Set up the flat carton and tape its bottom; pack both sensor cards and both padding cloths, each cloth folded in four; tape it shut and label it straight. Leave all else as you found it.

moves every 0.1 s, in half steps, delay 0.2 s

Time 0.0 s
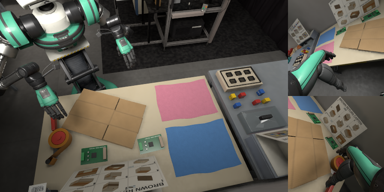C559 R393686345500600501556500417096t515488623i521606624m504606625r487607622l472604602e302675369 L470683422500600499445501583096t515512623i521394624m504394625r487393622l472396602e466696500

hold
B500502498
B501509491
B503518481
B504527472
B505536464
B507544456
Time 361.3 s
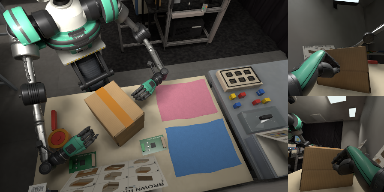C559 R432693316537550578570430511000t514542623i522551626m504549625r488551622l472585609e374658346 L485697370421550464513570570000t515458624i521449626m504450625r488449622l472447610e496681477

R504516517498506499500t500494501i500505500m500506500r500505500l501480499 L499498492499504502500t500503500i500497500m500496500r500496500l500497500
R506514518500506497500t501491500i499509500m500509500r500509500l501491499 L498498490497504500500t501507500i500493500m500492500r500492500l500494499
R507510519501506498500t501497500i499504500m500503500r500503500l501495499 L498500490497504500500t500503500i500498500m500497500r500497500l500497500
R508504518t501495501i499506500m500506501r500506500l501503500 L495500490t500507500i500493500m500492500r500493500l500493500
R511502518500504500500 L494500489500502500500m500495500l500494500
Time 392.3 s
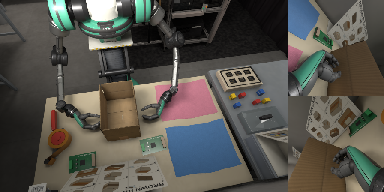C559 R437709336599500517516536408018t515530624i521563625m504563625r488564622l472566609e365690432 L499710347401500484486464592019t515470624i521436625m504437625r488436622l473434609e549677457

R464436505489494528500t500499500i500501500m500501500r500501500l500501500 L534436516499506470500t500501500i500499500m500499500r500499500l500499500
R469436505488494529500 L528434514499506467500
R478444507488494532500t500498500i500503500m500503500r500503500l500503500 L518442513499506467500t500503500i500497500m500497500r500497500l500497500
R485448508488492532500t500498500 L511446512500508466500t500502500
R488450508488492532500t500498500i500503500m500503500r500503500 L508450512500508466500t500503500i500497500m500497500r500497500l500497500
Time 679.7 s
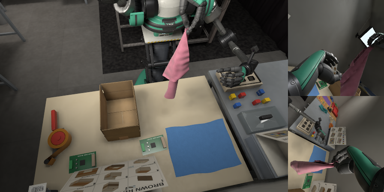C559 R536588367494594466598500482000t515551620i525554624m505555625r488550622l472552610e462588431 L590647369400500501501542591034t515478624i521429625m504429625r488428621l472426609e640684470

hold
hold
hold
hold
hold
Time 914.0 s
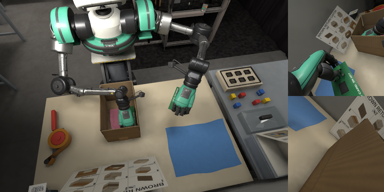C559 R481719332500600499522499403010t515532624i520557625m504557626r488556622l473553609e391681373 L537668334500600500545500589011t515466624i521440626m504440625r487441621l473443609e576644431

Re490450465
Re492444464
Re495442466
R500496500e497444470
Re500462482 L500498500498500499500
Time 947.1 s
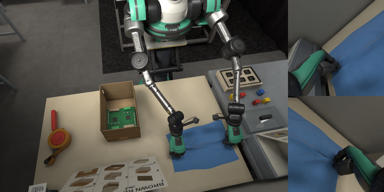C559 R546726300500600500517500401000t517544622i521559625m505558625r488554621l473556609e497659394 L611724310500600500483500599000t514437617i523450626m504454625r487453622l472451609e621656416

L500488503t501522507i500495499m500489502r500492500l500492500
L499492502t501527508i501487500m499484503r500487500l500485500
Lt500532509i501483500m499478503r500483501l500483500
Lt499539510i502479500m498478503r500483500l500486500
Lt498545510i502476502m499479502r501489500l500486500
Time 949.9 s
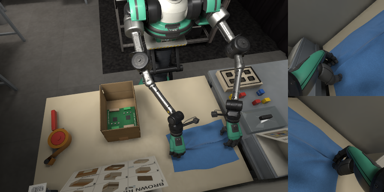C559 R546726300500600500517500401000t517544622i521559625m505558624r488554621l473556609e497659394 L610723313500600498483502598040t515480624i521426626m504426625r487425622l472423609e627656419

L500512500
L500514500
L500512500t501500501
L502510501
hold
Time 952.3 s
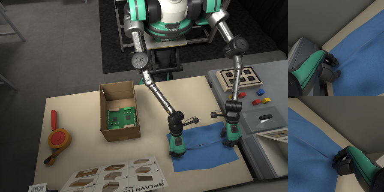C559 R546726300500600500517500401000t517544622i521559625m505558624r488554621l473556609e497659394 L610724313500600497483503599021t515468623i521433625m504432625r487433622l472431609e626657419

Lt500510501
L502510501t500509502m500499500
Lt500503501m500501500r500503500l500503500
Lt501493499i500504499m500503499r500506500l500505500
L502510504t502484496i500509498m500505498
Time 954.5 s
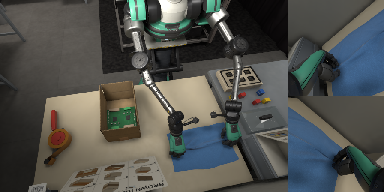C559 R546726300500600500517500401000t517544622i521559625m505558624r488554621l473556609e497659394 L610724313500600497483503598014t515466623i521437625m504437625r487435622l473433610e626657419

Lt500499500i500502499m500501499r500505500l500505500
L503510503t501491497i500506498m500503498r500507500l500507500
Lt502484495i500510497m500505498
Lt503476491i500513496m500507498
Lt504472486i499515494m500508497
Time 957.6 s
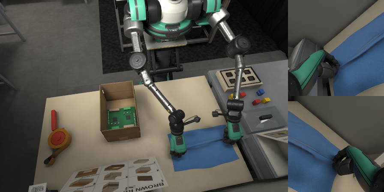C559 R546721300500600500517500401000t517544622i522559625m505558624r488554621l473556609e494658393 L611720313500600498483502599000t514452621i522444625m504446624r487450622l473448610e627656419

R499466504 L500466500503500500500
R498464506 L500466503
R496466507 L500466503
R499470507 L500470503503500500500
R499476507 L502476501
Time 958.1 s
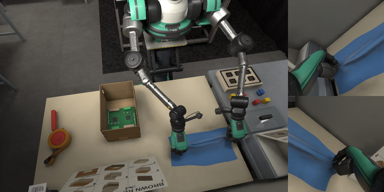C559 R546712301500600500517500401000t517544622i522559625m505558624r488554621l473556609e489656392 L611712313501600500483500599000t514452621i522444626m504446624r487450622l473448610e629652419

R499482504 L502482501
R500488503 L502488501
hold
hold
hold
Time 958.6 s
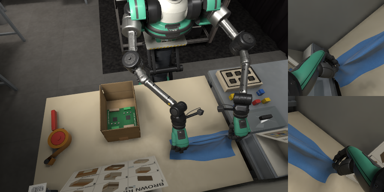C559 R546706302500600500517500401000t517544622i522559625m505558624r488554621l473556609e486655392 L611706314501600501483499599000t514452621i522444626m504446624r487450622l473448610e630650419

hold
hold
R497500500
hold
hold
R499500502
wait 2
R500492500 L500490500
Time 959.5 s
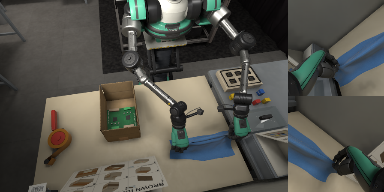C559 R546706302500600500517500401000t517544622i522559625m505558624r488554621l473556609e486655392 L611706314501600501483499599000t514452621i522444626m504446624r487450622l473448610e630650419

R500484500 L500482500
R500478500 L497478500499500502500
R499480502 L497478500
R500480500502500501500 L499478502
R500480500 L500480500
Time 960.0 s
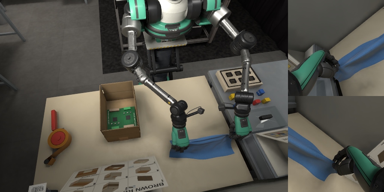C559 R546703302500600500517500401000t517544622i522559625m505558624r488554621l473556609e485654391 L610702314500600501483499599000t514452621i522444626m504446624r487450622l473448610e631649419

L500488500e503486500
Le502492501
hold
hold
hold
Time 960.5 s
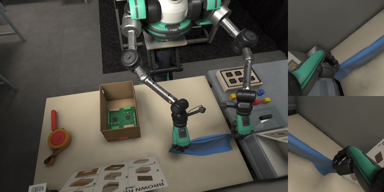C559 R546700302499600500517501401000t517544622i522559625m505558624r488554621l473556609e485653391 L610699314500600500483500599000t514452621i522444626m504446624r487450622l473448610e632646419

hold
hold
hold
hold
hold
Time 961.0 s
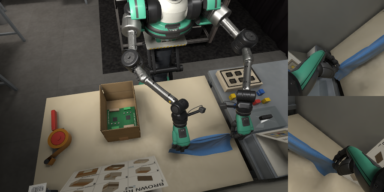C559 R546701302499600500517501401000t517544622i522559625m505558624r488554621l473556609e486653391 L610699314500600501483499599000t514452621i522444626m504446624r487450622l473448610e632647419

hold
hold
hold
hold
R499486502 L499486502
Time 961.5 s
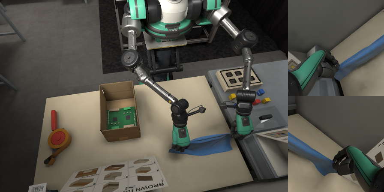C559 R546701302499600500517501401000t517544622i522559625m505558624r488554621l473556609e486653391 L610699314500600501483499599000t514452621i522444626m504446624r487450622l473448610e631647419

R500470503498500499500 L499472502
R498456506e484480494 L497456503497500500500
R496450510 L495450506
R491446513 L492446512
R490448518501498498500 L487448518500498500500
R484454521501496498500 L484456528500496500500
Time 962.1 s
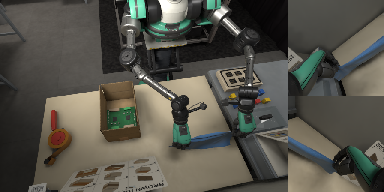C559 R545693303500600500517500401000t517544622i522559625m505558625r488554621l473556609e483650390 L610692314500600499483501599000t514452621i522444626m504446624r487450622l473448610e633644420

R482462524500494500500 L480462535500494500500
R479472527500494500500 L476472543502494501500e524484515
R478478528500492500500 L473478546502492501500
R477484530500492500500 L474484549501492498500
R477488530502492501500 L474486549501492498500
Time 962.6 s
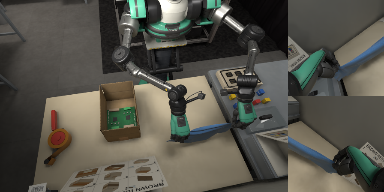C559 R541682309500600499520499402000t517544622i522559625m505558625r488554621l473556609e474648391 L605681322500600499480501598000t514452621i522444626m504446624r487450622l473448610e639640423

R479492530503490500500 L474490549502490501500
R482492527501490498500 L474492549502490501500
R482494527500490500500 L472494550502490501500
R482496527502488501500 L474496549500488500500
R483498525502488501500 L474498549501488498500e506492505
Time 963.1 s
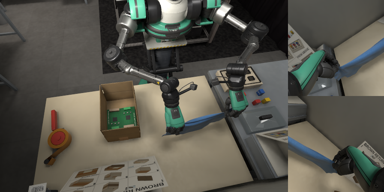C559 R536679316501600499528499404000t517544622i522559625m505558625r488554621l473556609e464649393 L599678335500600499472501596000t514452621i522444626m504446624r487450622l473448610e643639427

R485498524500488500500e470496511 L474498549503488500500m501509496
R486498522500488500500 L476496546502490501500
R487496518500490500500 L479498540500490500500
R491498513501492498500r500499500 L485500529
R495498509 L489500519503496500500
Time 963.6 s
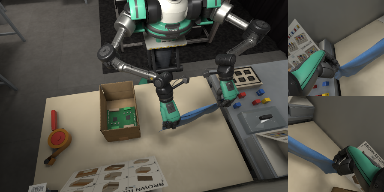C559 R532678323500600499538499408000t517544622i522559625m505558625r488554621l473556609e456649396 L592677347500600499462501592000t514452621i522444626m504446624r487450622l473448610e646638429

L494500510
R499500502 L497498503500498500500
hold
hold
hold
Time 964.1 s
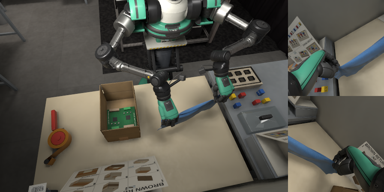C559 R530678325501600500541499409000t517544622i522559625m505558625r488553621l473556609e453650397 L590677352500600500458500591000t514452621i522444626m504446624r487450622l473448610e646638429

hold
hold
hold
hold
hold
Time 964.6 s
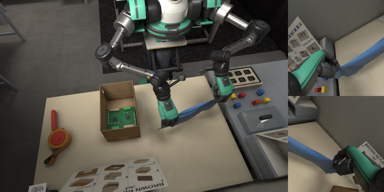C559 R530678325501600500541500409000t517544622i522559625m505558625r488553621l473556609e453650397 L590677352500600499458500591000t514452621i522444626m504446624r487450622l473448610e646638429

hold
hold
hold
hold
hold
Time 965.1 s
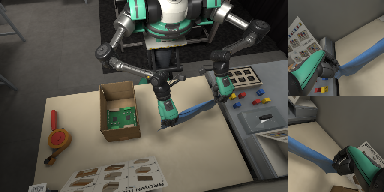C559 R530678325501600500541500409000t517544622i522559625m505558625r488553621l473556609e453650397 L590677352500600499458500591000t514452621i522444626m504446624r487450622l473448610e646638429

hold
hold
hold
hold
hold
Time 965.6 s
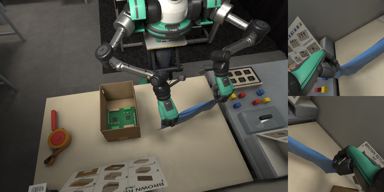C559 R530678325501600500541500409000t517544622i522559625m505558625r488553621l473556609e453650397 L590677352500600499458500591000t514452621i522444626m504446624r487450622l473448610e646638429

hold
R504500495 L504500493500502500500
R508500488499502502500 L510500482500504500500
R511500481500504503500 L516502472501506498500
R514500478502506501500 L522502463501506498500
R514502475500506500500 L520502459500506500500
R511504472500508500500 L518504458500506500500
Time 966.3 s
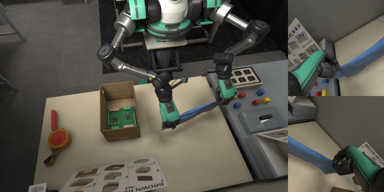C559 R532679322500600500540500408000t517544622i522559625m505558625r488553621l473556609e456650396 L592678348500600500461500592000t514452621i522444626m504446624r487450622l473448610e645639429

R511508469500508500500 L517508456500508500500
R511512472499508502500 L517512456500508500500
R507518480497506500500 L515518465497506500500
R505524488497506500500 L510524477497504500500
R503534497497504497500 L505534488496504499500e500508500
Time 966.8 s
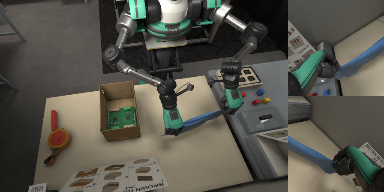C559 R535681314499600500533501406000t517544622i522559625m505558625r488553621l473556609e463649393 L597680336500600501467499594000t514452621i522444626m504446624r487450622l473448610e642640426

R500540503496502499500 L501542496496504499500
R497542513494502498500 L498542511494502498500
R496536523491500498500 L495536524491500498500
R491534532490500496500 L494530534490500496500
R490530539490500496500 L493530539490500496500
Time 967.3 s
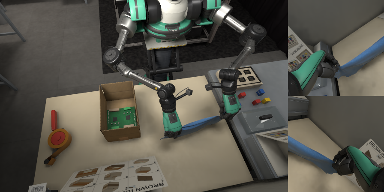C559 R535690315501600497531496405000t517544622i522559625m505558625r488553621l473556609e463653394 L597689335501600497470503595000t514452621i522444626m504446624r487450622l473448610e643643427

R490530539490500496500e459514523 L490528539490500496500
R491530537490500496500 L488530538490500496500
R490528536490500496500 L490528536490500496500
R490530536491500498500 L490530536490500496500
R490528536491500498500 L490528536490500496500
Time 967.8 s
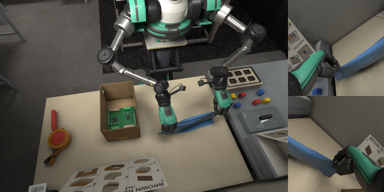C559 R533698324504599487530486406000t517544622i522559625m505558625r488553621l473556609e453658400 L595697344504599488470513595000t514452621i522444626m504446624r487450622l473448610e647647433

R490528536491500498500 L490530536491500498500
R488530535493500496500 L491528535491500498500e508508515
R490530533494500498500 L490530536494500498500
R490532533494500498500 L490530533494500498500
R491532535496498499500 L490532533496500499500
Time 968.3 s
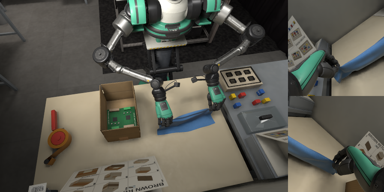C559 R530706333506598479530478407000t517545622i522559625m505558625r488553621l473556609e445663407 L593705353507598479471522593000t514452621i522444626m504446624r487450622l473448610e650651437

R490532533496500499500 L490532533496500499500
R489530531496500499500 L490532533
R488532532 L490530533497500497500
R491530532 L491530532
R491528529 L492528530
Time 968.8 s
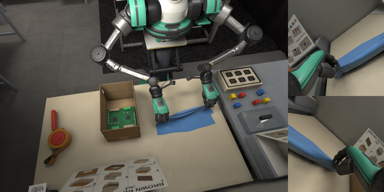C559 R528714341508596475530474408000t517545622i522559625m505558625r488553621l473556609e440666413 L590713361508597476471526592000t514452621i522444626m504446624r487450622l473448610e651655441

R493524526498500499500 L493524526
R494520519 L494518519499500502500
R495514515 L495514515
hold
hold
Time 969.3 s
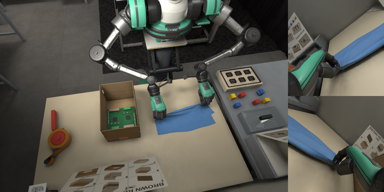C559 R526720348509596474529473408000t517545622i522559625m505558625r488553621l473556609e437668418 L589719368508596474471527592000t514452621i522444626m504446624r487450622l473448610e651659443

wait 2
Lt505475485i498520491m501508496r500499500l499499500
Lt503492495i499509496m501500499r500493500l499493500
Lt501512502i499495499m500491500r500490500l499488500
Lt500519503i498491500m500489501r500487500l500488500
Lt501522504i498490500m500490501r500489500l500493500
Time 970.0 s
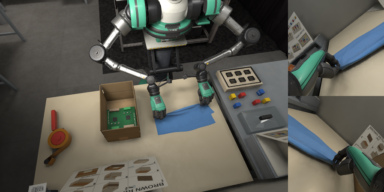C559 R526721348508596474530473408000t517545622i522559625m505558625r488553621l473556609e436668418 L589720368508596474471527592000t515453621i523444625m504445624r487447622l472444610e651659443

Lt500513502i499493501m500495501l501494500
Lt500504500i500498500
Lt500499500
L500498500503500500500t500503500i501496500m500496500r500495500l500495500
L500494500507500501500t500506500i500494500m500494500r500494500l499493500e501488493
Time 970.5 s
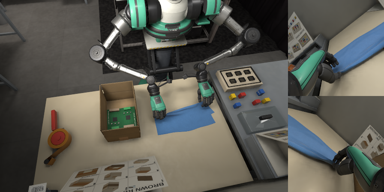C559 R526721348508596474530473408000t517545622i522559625m505558625r488553621l473556609e436668418 L589720368508596474471527592024t515473624i521434625m504434626r487434622l473432610e651659443

L500488497510500504500t500505500i500495500m500496500l499495500
L501484496513500503500t500506500i500494500m500494500r500494500l500494500
L502482494513500503500i500497500m500497500r500497500l500497500
L502484491513502503500t500504500i500496500m500496500r500496500l500496500
L502488491515502505500t500503500m500497500
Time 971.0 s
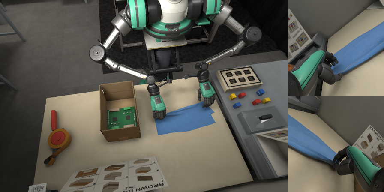C559 R526721348508596474530473408000t517545622i522559625m505558625r488553621l473556609e436668418 L589717368506598482470519594038t515479624i521426625m504427626r487426622l472424610e651657442

L504490490515502505500
L505490488513502503500i500499500r500499500l500499500
L505492488510504504500
L504494490510502504500
L502496491507502504500
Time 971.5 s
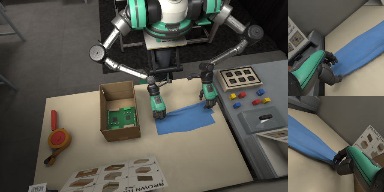C559 R526721348508596474530473408000t517545622i522559625m505558625r488553621l473556609e436668418 L589715366503600494472507596045t515483624i521423625m504423626r487423622l472421610e651654440

hold
L501498498
hold
hold
hold
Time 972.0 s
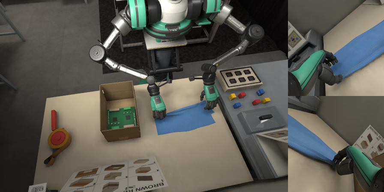C559 R526721348508596474530473408000t517545622i522559625m505558625r488553621l473556609e436668418 L590714365501600498473502596045t515483624i521423625m504423626r487423622l472421610e651653440

L498506506t500499500i500501500m500501500r500501500l500501500
L495514509498498499500t500497500i500503500m500503500r500503500
L494522510t501495500i500502500m500502500l500504500
L494526510496498499500t501485498i500507499m500504499r500503500
L496528507t500498500i500502500m500502500
L499526504497498500500t500491498i500506499m500505499e497506497
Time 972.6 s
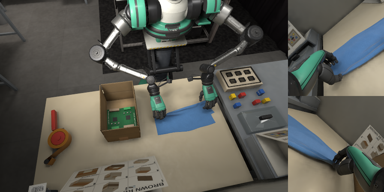C559 R526721348508596474530473408000t517545622i522559625m505558625r488553621l473556609e436668418 L589717366501600497472503596039t515479624i521426625m504425626r487426622l472423610e651654440

Re498494496 L500518500t499506501i500499501m500501500
L500512500
L500506500m500498500
hold
Lt501503500
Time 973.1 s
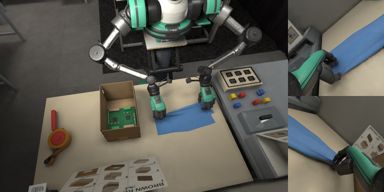C559 R526721348508596474530473408000t517545622i522559625m505558625r488553621l473556609e436668418 L588722367501600495471505596034t515477624i521428626m504428625r487427622l472425610e650656440

hold
Lt500501500
hold
Lt500499500
L499504502
L500510500
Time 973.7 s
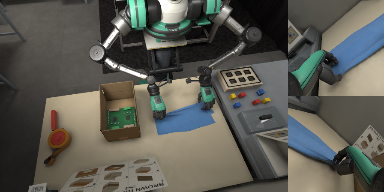C559 R526721348508596474530473408000t517545622i522559625m505558625r488553621l473556609e436668418 L588723367501600495471505596037t515480624i521428626m504427625r487427622l472425610e650656440

L500512500
L500512500
L502510501
L502510501
L503508500
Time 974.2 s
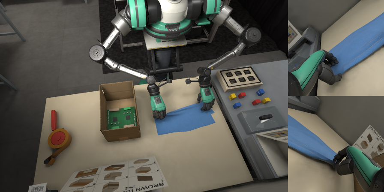C559 R526721348508596474530473408000t517545622i522559625m505558625r488553621l473556609e436668418 L588724367501600495471505596037t514479624i521428626m504427625r487427622l472425610e650657440

hold
L502506501
L502506501
hold
hold
hold
Lt501500501
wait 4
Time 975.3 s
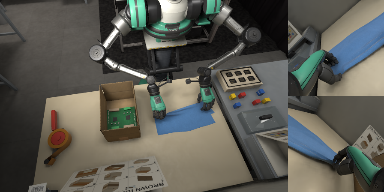C559 R526721348508596474530473408000t517545622i522559625m505558625r488553621l473556609e436668418 L588724367501600495471505596036t515479625i521428626m504427625r487427622l472425610e650657440

L500508500503500500500
L501508498506500500500
L501508498507500501500t501501500
L501508498509500502500
hold
L502508501504500501500i500498500
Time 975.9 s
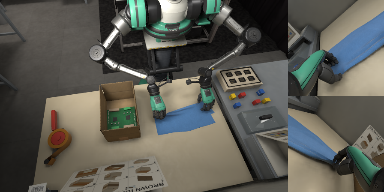C559 R526721348508596474530473408000t517545622i522559625m505558625r488553621l473556609e436668418 L588724366500600499471501596037t515479625i521428626m504427625r487427622l472425610e650657439

Lt500499500
L502506501
Li500498500
hold
L502508501
Lm500500501
Li500497501
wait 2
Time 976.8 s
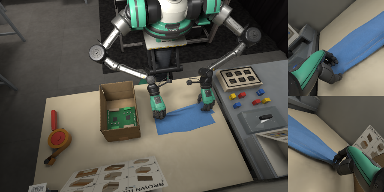C559 R526721348509596474530473408000t517545622i522559625m505558625r488553621l473556609e436668418 L588724366500600501471499596036t516479625i521428625m504428625r487427622l472425610e650657439

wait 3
L500508503500500500500i500496501
hold
L502508501500500500500
L502508501
hold
hold
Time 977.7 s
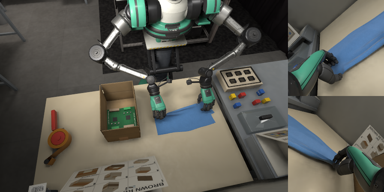C559 R526721348509596474530473408000t517545622i522559625m505558625r488553621l473556609e436668418 L588724366500600499471501596036t516479625i521428625m504428625r487427622l472425610e650657439

hold
hold
L502506501
hold
L502508501
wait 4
Lt499499499i500499500m500501500r500502500l500502500
hold
Lt500496499i500502500r500505500l500504500
Lt501487498i500507499m500503499r500505500l500505500
Lt502477494i500512497m500506498
Lt502474491i500515496m500508498r500502500
Lt502481493m500507499r500503500l500503500
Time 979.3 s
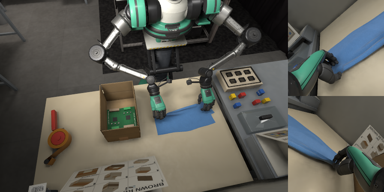C559 R526721348508596474530473408000t517545622i522559625m505558625r488553621l473556609e436668418 L589724366500600499471501596025t516470623i521431625m504430625r487432622l472430610e650657439

L499504502t500495499i500505499r500504500l500504500
L499506502t500503502i500502500m500501500r500504500l500504499
Lt499506503i500501501m500501501r500503500l500504499
Lt499507503i500500501m500500501r500503500
Lt499507503i500498501l500502500
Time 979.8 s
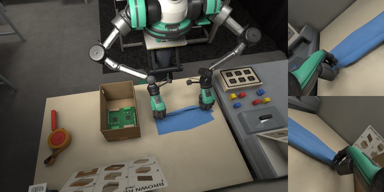C559 R526721348509596474530473408000t517545622i522559625m505558625r488553621l473556609e436668418 L589725366500600500471500596004t517456619i521439623m504436623r487437622l473435609e650657439

Lt500506502m500499501r500501500l500501500
Lt500507502i500496501m500498501r500497500l500498501
Lt500508502i500494502m500497502r500494500l500495500
Lt499508501m500497501r500494500l500494500
Lt499506501m500499501r500498500l500497500
